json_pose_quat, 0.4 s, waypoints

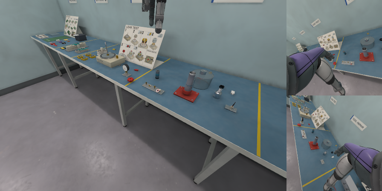R 412 -442 355, 0 0 -100, 100 0 0, 96, tips 15 -12 123, 24 105 124, 6 106 125, -10 40 67. L 551 -34 375, 0 0 -100, -100 0 0, 96, tips 15 12 123, 23 -106 124, 6 -106 125, -10 -40 67. Base. Head 0 40. Camera 202 0 418, 77 0 -64, 0 -100 0
{"right": {"position": [0.412, -0.442, 0.355], "rotation": [0.000, 0.707, 0.707, 0.000], "gripper": 0.096, "thumb": [0.015, -0.012, 0.123], "index": [0.024, 0.105, 0.124], "middle": [0.006, 0.106, 0.125], "ring": [-0.010, 0.040, 0.067]}, "left": {"position": [0.551, -0.034, 0.375], "rotation": [0.000, 0.707, -0.707, 0.000], "gripper": 0.096, "thumb": [0.015, 0.012, 0.123], "index": [0.023, -0.106, 0.124], "middle": [0.006, -0.106, 0.125], "ring": [-0.010, -0.040, 0.067]}, "base": [0.000, 0.000, 0.000], "head": [0.002, 0.699]}

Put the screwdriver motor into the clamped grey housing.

{"right": {"position": [0.412, -0.441, 0.355], "middle": [0.005, 0.106, 0.125]}, "left": {"middle": [0.005, -0.106, 0.125]}, "base": [0.027, 0.016, -0.087], "head": [0.000, 0.699]}
